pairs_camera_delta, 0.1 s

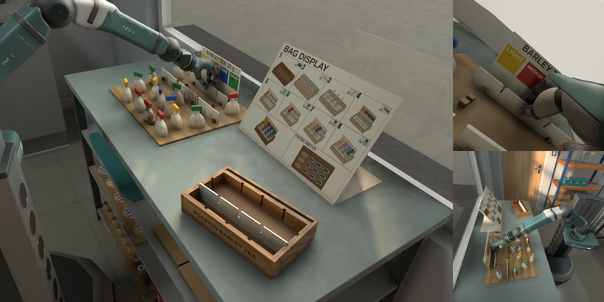R -70 -241 1380, 13 68 72, 81 -49 31, 0, tips 15 40 125, 22 54 126, 4 55 125. Base. Camera 642, 5 -82 -57

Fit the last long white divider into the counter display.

position x=+2 y=-7 z=-5 rotation rx=-0.1 ry=+0.1 rz=+0.0 thumb thumb_x=+0 thumb_y=+9 thumb_z=-3 index index_x=-1 index_y=-7 index_z=-2 middle middle_x=+0 middle_y=-1 middle_z=+0 | base forward=+0 left=+0 turn_left=+0.0
